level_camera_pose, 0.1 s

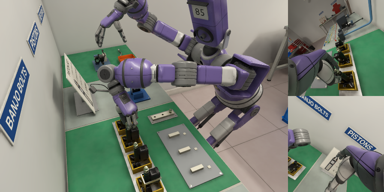R -159 309 844, 0 100 0, -94 0 -35, 96, tips 15 -12 123, 21 106 124, 4 106 125, -13 107 122. L -93 554 556, 0 100 0, -69 0 73, 21, tips 15 -29 124, 23 -64 125, 6 -65 125, -10 -40 66. Base. Camera 1491, -2 59 80, 100 4 0
R460577461500600500406500465096t500500500i500500500m500500500r500500500 L477638389500600500431500573021t500500500i500500500m500500500r500500500 B500500500

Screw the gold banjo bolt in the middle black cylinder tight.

L477638389500600500432500574013t500496500i500505500m500505500
